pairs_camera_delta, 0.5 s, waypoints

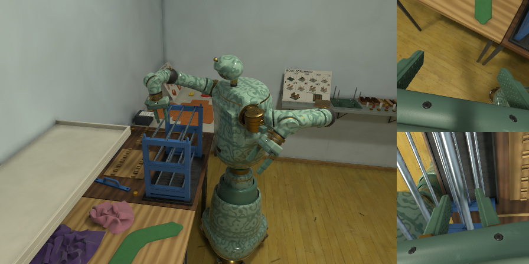R -186 -60 1564, 19 89 42, -97 10 22, 36. L 224 131 1206, -60 78 15, -17 -31 93, 110. Base. Camera 1004, 2 -89 -46

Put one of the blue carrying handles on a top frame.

R: position x=-3 y=-11 z=-5 grip=-1 | L: position x=+0 y=+0 z=+0 | base forward=+0 left=+0 turn_left=+0.0
